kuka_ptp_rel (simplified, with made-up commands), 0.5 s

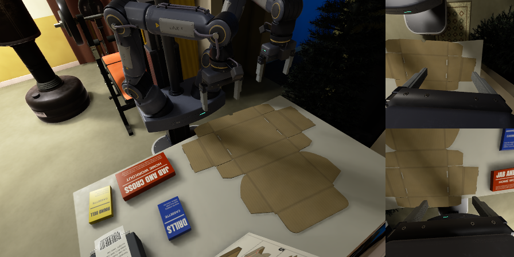R joints -39 33 -2 73 -15 86 39, 446 6 214, 0 0 -100, 0 -100 0, 110. L joints 9 5 16 96 -21 83 5, 393 268 205, 0 0 -100, 10 100 0, 110. Torso joints 361. Base. Camera 904 -277 611, -68 25 -69, 43 90 -9

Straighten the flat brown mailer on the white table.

L: PTP_REL {A1 -2.27, A2 1.76, A3 1.54, A4 -0.41, A5 -0.25, A6 -0.06, A7 3.08}
SET_base({forward -3.3, left 19.8, turn_left 0.59})
